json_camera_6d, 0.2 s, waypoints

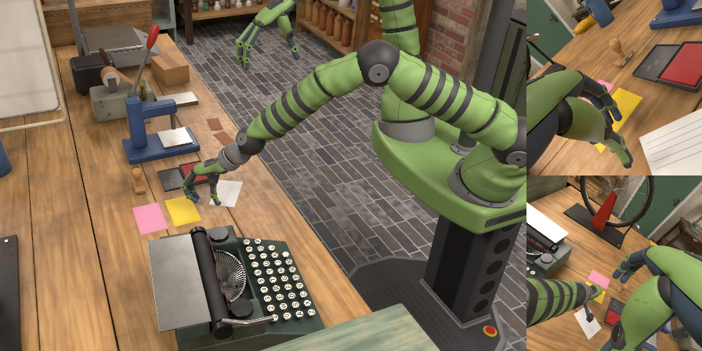R 21 -289 1303, 0 82 57, -93 21 -31, 118, tips 15 -28 141, 23 110 144, 6 110 144. L -160 66 1493, -11 81 58, 99 17 -5, 47, tips 15 -10 146, 23 -72 144, 6 -72 143. Camera 945, 0 -82 -57
{"right": {"position": [0.021, -0.289, 1.303], "rotation": [0.377, 0.529, -0.760, -0.926, 0.213, -0.311], "gripper": 0.118, "thumb": [0.015, -0.028, 0.141], "index": [0.023, 0.110, 0.144], "middle": [0.006, 0.110, 0.144]}, "left": {"position": [-0.160, 0.066, 1.493], "rotation": [0.134, -0.563, 0.816, 0.985, 0.165, -0.048], "gripper": 0.047, "thumb": [0.015, -0.010, 0.146], "index": [0.023, -0.072, 0.144], "middle": [0.006, -0.072, 0.143]}}

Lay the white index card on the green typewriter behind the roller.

{"right": {"position": [0.021, -0.289, 1.304], "rotation": [0.377, 0.529, -0.760, -0.926, 0.212, -0.311], "gripper": 0.118, "thumb": [0.015, -0.028, 0.141], "index": [0.023, 0.110, 0.144], "middle": [0.006, 0.110, 0.144]}, "left": {"position": [-0.156, 0.037, 1.537], "rotation": [0.134, -0.569, 0.812, 0.985, 0.165, -0.047], "gripper": 0.047, "thumb": [0.015, -0.010, 0.146], "index": [0.023, -0.072, 0.144], "middle": [0.006, -0.072, 0.143]}}
